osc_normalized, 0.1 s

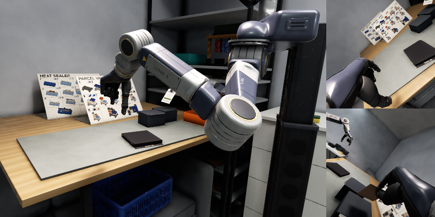R 501 -391 192, 35 61 -71, 35 62 71, 0, tips 16 42 123, 17 53 125, 6 45 63, -10 42 56, -22 42 51. L 466 329 221, 14 -10 -99, -80 57 -17, 50, tips 15 -2 124, 15 -91 125, 6 -43 74, -10 -40 66, -21 -39 59. Base. Camera 95 957 363, 32 -93 -20, -94 -33 4

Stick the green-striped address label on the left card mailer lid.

[0.000, 0.000, 0.000, 0.000, 0.000, 0.000, 1.00, 0.000, 0.000, 0.000, 0.000, 0.000, 0.000, 0.000, 0.000, 0.000, 0.000, 0.000, 0.000, 0.000, 0.000, 0.000, 0.000, 0.000, 0.000, 0.000, 0.000, 0.000, -0.04, 0.000, 0.000, 0.000, 0.000, 0.000, 0.000, 0.000, 0.000, 0.000, 0.000, 0.000, 0.000, 0.000, 0.000, 0.000, 0.000, 0.000, 0.000]
